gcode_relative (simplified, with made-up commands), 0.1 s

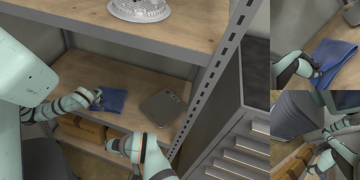R 418 -21 154, 29 19 -94, -74 67 -9, 41, tips 12 13 104, 18 66 105, 3 66 106. L 436 299 35, 8 9 -99, -60 -79 -12, 1, tips 12 -27 105, 21 -39 105, 3 -41 106. Camera 325 -264 752, 32 59 -74, 91 -42 6

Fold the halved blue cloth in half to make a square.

T1 G91 G1 X0.0 Y0.0 Z0.0 A0.0 B0.0 C0.0 S40.5
T2 G91 G1 X-0.1 Y-0.8 Z-1.8 A0.0 B0.0 C0.0 S0.0
